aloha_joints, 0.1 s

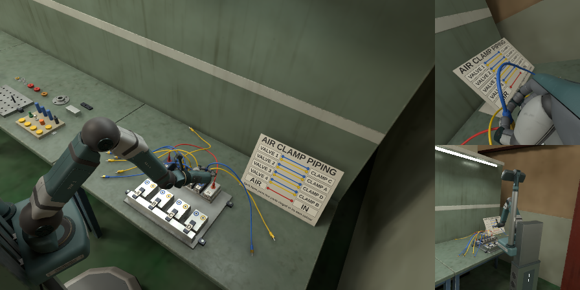R joints 6 36 120 -41 77, 684 -28 218, 72 51 -46, 54 -84 -8, 1, tips 18 34 106, 19 56 108, 6 45 63. Torso joints 700. Base. Camera 164 -644 1156, 48 53 -70, 79 -60 9
[0.103, 0.621, 2.093, -0.713, 1.338, 0.01, 0.018, 0.034, 0.106, 0.019, 0.056, 0.108, 0.006, 0.045, 0.063, 0.700, 0.000, 0.000, 0.000]

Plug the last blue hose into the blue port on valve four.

[0.055, 0.746, 2.054, -0.856, 1.265, 0.00, 0.018, 0.044, 0.101, 0.021, 0.045, 0.101, 0.006, 0.045, 0.063, 0.700, 0.000, 0.000, 0.000]
